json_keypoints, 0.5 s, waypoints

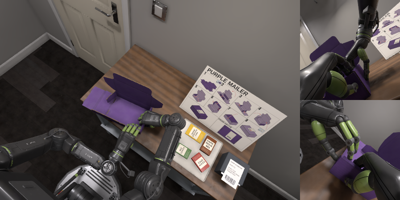R 573 -109 884, -7 21 -98, -27 94 22, 4, tips 15 41 123, 20 60 125, 5 60 124, -12 59 120, -28 59 109. L 516 -100 914, 83 8 -55, -55 -3 -83, 29, tips 16 -26 124, 21 -72 126, 4 -68 125, -13 -69 121, -28 -71 109. Base. Camera 326 -237 1810, 38 19 -91, 57 -82 7
{"right": {"points": [581.7, -134.6, 1001.2, 576.4, -120.5, 881.5, 570.0, -98.3, 886.8], "thumb": [15.4, 41.3, 122.7], "index": [20.4, 60.0, 125.4], "middle": [4.9, 60.0, 123.9], "ring": [-12.2, 59.3, 119.9], "little": [-27.9, 59.3, 108.6]}, "left": {"points": [415.8, -109.5, 979.7, 502.0, -100.9, 893.2, 529.1, -99.4, 934.2], "thumb": [15.5, -25.8, 124.4], "index": [21.0, -71.8, 125.8], "middle": [3.9, -68.1, 125.2], "ring": [-12.9, -68.8, 121.2], "little": [-28.0, -70.9, 109.3]}, "base": [0.0, 0.0, 0.000]}

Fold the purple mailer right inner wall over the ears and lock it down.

{"right": {"points": [581.9, -134.4, 1003.7, 575.8, -118.5, 884.4, 570.3, -99.2, 889.1], "thumb": [16.1, 66.6, 110.3], "index": [19.6, 37.8, 115.5], "middle": [4.8, 56.3, 122.1], "ring": [-11.6, 57.8, 119.3], "little": [-27.5, 57.9, 108.3]}, "left": {"points": [417.7, -109.6, 973.1, 507.0, -100.2, 891.6, 526.8, -99.1, 921.2], "thumb": [14.7, -25.4, 124.7], "index": [21.1, -61.2, 124.0], "middle": [3.9, -68.3, 125.2], "ring": [-12.9, -68.7, 121.2], "little": [-27.9, -70.8, 109.2]}}
